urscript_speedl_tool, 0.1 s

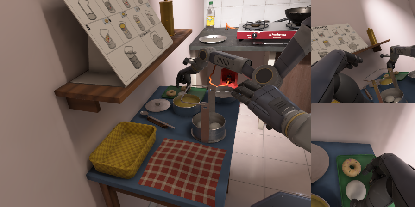R 88 537 1072, -23 97 -13, -55 -2 84, 38, tips 15 10 125, 15 83 125, 6 44 74, -10 40 66, -21 39 59. L 231 318 491, -5 64 77, 40 72 -57, 96, tips 15 12 123, 21 -106 124, 4 -106 125, -13 -107 122, -28 -104 102. Base. Camera 590, -5 50 87, 99 10 0

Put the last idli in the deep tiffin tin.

speedl(in_tool([-0.007, -0.001, 0.022, 0.00, 0.00, 0.00]), a=5) # right
rq_move(152) # right
set_thumb([0.000, 0.000, 0.000]) # right
set_index([0.000, 0.023, 0.000]) # right
set_middle([0.000, 0.000, 0.000]) # right
set_ring([0.000, 0.000, 0.000]) # right
set_little([0.000, 0.000, 0.000]) # right
speedl(in_tool([0.000, 0.000, 0.000, 0.00, 0.00, 0.00]), a=5) # left
rq_move(0) # left
set_thumb([0.000, 0.000, 0.000]) # left
set_index([0.000, 0.000, 0.000]) # left
set_middle([0.000, 0.000, 0.000]) # left
set_ring([0.000, 0.000, 0.000]) # left
set_little([0.000, 0.000, 0.000]) # left
set_base([0.000, 0.000, 0.00])
